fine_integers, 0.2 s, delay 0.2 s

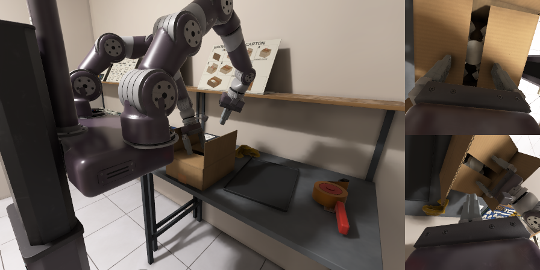R 499 -106 260, 1 42 -91, -68 67 30, 0. L 446 -3 115, 0 -37 -93, -100 -1 0, 94. Base. Camera -200 -561 456, 74 60 -30, 64 -77 2
49880,-10561,26045,-10555,27161,5873,0,44597,-345,11473,20215,-20098,3852,9399,0,0,0

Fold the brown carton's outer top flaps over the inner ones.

47935,-13636,25630,-14099,24486,5880,0,44544,-388,11302,20211,-20067,3874,9400,10,-14,0
